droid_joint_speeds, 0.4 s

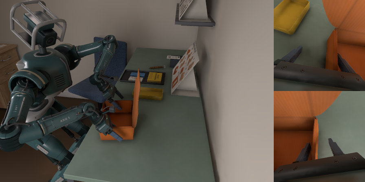R joints 70 72 -75 121 57 -59 32, 502 -276 823, 62 15 -77, 36 -93 11, 60. L joints 109 10 -114 115 60 -80 117, 454 8 824, 64 8 -76, 9 -100 -2, 110. Torso joints 245. Base. Camera 693 -1021 1506, -12 86 -50, 99 13 0

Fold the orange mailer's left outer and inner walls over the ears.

[0.00, 0.00, 0.00, 0.00, 0.00, 0.00, 0.00, 0.46, 0.00, -0.01, 0.00, -0.01, 0.01, 0.00, 0.00, 0.00, 0.000, 0.000, 0.000, 0.000]
